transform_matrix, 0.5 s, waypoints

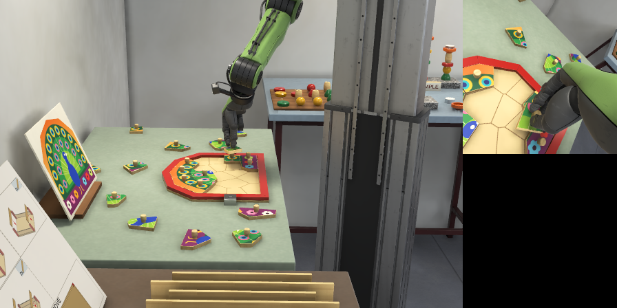R 93 -336 859, 11 10 -99, -71 -69 -15, 4, tips 15 36 125, 24 54 126, 6 56 125, -10 42 57. Base. Camera 1497 469 1404, -82 -47 -34, -50 87 1
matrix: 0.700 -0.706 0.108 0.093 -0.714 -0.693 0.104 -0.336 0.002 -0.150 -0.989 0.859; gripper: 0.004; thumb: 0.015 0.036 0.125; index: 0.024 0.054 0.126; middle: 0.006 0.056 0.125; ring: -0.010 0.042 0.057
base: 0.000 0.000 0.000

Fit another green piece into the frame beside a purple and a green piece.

matrix: 0.391 -0.920 0.031 0.097 -0.919 -0.392 -0.050 -0.329 0.059 -0.009 -0.998 0.846; gripper: 0.000; thumb: 0.016 0.043 0.122; index: 0.023 0.049 0.124; middle: 0.006 0.052 0.124
